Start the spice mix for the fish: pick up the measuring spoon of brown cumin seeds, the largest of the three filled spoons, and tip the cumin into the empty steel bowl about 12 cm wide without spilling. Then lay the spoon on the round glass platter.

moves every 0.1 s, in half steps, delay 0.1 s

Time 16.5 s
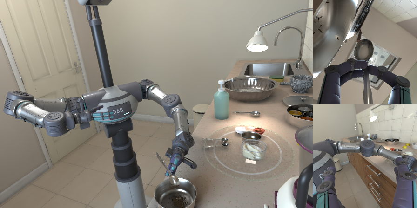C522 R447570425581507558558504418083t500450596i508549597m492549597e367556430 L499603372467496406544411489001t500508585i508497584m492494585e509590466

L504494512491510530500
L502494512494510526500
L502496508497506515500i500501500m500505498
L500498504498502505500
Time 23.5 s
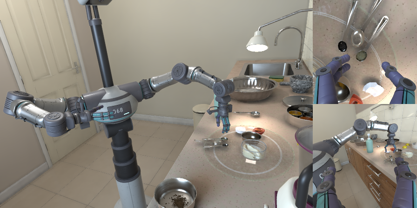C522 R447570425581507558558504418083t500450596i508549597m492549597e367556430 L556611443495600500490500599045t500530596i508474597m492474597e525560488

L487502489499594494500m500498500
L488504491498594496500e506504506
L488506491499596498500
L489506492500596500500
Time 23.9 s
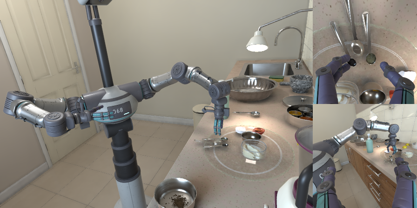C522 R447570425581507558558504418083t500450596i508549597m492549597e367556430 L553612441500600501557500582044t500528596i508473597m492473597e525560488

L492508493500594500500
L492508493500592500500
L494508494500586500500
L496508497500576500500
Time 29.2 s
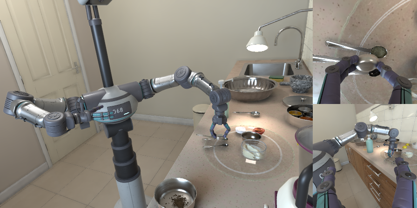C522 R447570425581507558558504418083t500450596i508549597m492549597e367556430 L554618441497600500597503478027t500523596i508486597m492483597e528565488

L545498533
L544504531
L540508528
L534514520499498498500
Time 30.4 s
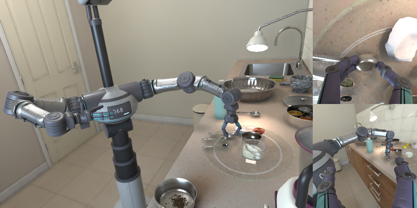C522 R447570425581507558558504418083t500450596i508549597m492549597e367556430 L568624451499600500598501480027t500523596i508486597m492483597e531572490

L500500500t500496500i500504499m500503499
Lt500501500i500501500m500501500
Li500499500m500499500
hold
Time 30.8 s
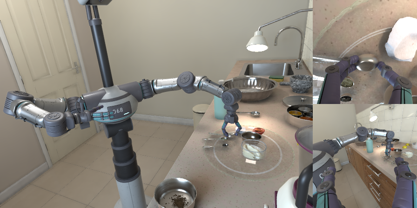C522 R447570425581507558558504418083t500450596i508549597m492549597e367556430 L568624451499600500598501480029t500525596i508485597m492482597e531572490

Lt500500499i500498500m500498500
Lt500501500m500498500
Lt500505500i500495500m500494500
Li500492499m500494500
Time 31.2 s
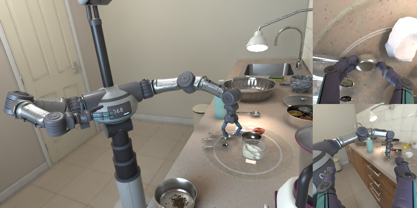C522 R447570425581507558558504418083t500450596i508549597m492549597e367556430 L568624451499600500598501480032t500525596i508484597m492480597e531572490

Lt500502500i500492499
hold
L500494500t500501500i500495500m500497500
L501484502m500497500
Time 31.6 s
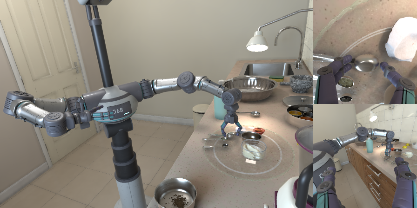C522 R447570425581507558558504418083t500450596i508549597m492549597e367556430 L568624451499600500598501480041t500528596i508476596m492475597e531572490

L499470503499500498500t500502500i500495500m500496500
L496454502497500495500t500504500i500494500m500494500
L491436505494500489500t500502500i500497500m500497500e505454538
L483424511489500483500t500505500i500495500m500495500
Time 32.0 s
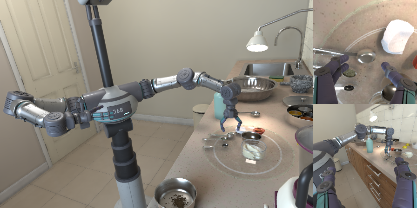C522 R447570425581507558558504418083t500450596i508549597m492549597e367556430 L568616451501600499598498480049t500531596i508470597m492470597e531568492

L476420519483500477500t500507500i500493500m500493500
L466422525480500475500t500510500i500490500m500490500
L461432528480502475500t500511500i500489500m500489500
L462446527483502477500t500510501i500488500m500488500
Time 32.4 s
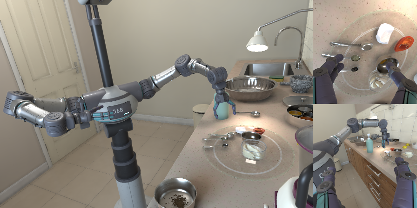C522 R447570425581507558558504418083t500450596i508549597m492549597e367556430 L562598456520597484595477481069t500541596i508460597m492460597e531554514

L470462521489500483500t500508500i500490500m500490500
L480478513493500490500t500505500
L488490507495500496500
hold
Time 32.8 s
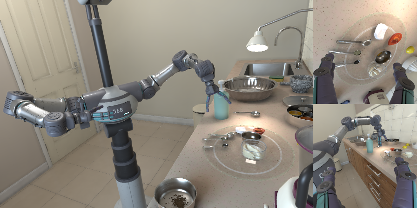C522 R447570425581507558558504418083t500450596i508549597m492549597e367556430 L557592459529593478593467483083t500549596i508450597m492450597e529552521

L498500501
hold
hold
hold
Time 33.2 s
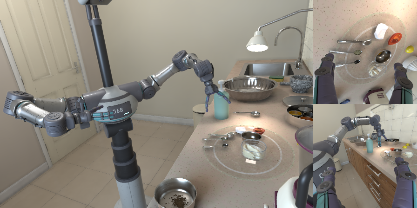C522 R447570425581507558558504418083t500450596i508549597m492549597e367556430 L557592459529593478593467483083t500550596i508450597m492450597e529552522

hold
hold
hold
hold
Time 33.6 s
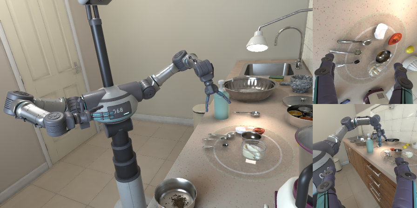C522 R447570425581507558558504418083t500450596i508549597m492549597e367556430 L557592459529593478593467483083t500550596i508450597m492450597e529552522

done
